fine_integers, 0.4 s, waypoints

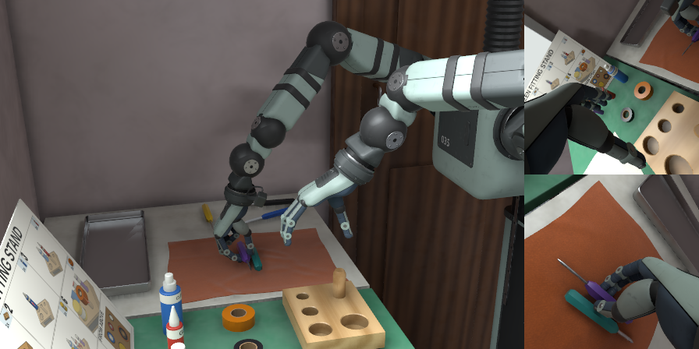R 549 -71 25, -41 5 -91, 90 -12 -42, 13, tips 12 25 105, 20 49 105, 5 52 105, -9 35 49. L 468 194 186, 0 0 -100, -99 17 0, 81, tips 13 10 103, 18 -89 104, 3 -89 105, -11 -90 102. Base. Camera 740 1089 639, -19 -92 -35, -98 21 -2
54871,-7137,2475,-21017,-18441,4087,1310,1219,2478,10459,1986,4944,10482,529,5152,10503,-860,3539,4913,46841,19444,18623,-20286,23974,84,8060,1261,1029,10332,1774,-8900,10427,336,-8949,10526,-1056,-9013,10209,0,0,0

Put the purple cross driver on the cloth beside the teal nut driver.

54616,-7133,2082,-20982,-18519,4015,0,1217,2767,10372,1983,4841,10397,523,4933,10402,-860,3439,5113,46838,19455,18622,-20281,23967,101,8060,1261,1029,10332,1774,-8899,10427,336,-8948,10526,-1056,-9013,10209,-7,28,2
